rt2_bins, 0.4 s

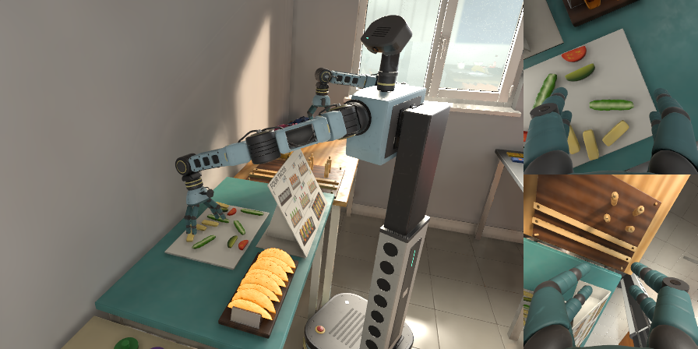R 454 -199 1148, 0 0 -100, -67 -74 0, 53, tips 19 -35 131, 19 35 131, -19 35 131, -19 -35 131. L 388 568 942, -35 -1 -94, -2 100 -1, 112, tips 19 66 131, 19 -66 131, -19 -66 131, -19 66 131. Base. Camera -494 1212 1629, 62 -66 -42, -72 -69 1

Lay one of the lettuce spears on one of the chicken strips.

0 128 128 128 128 128 128 133 128 128 128 128 128 128 128 128 128 128 128 128 128 129 120 128 128 128 0 128 128 128 128 128 128 128 128 128 128 128 128 128 128 128
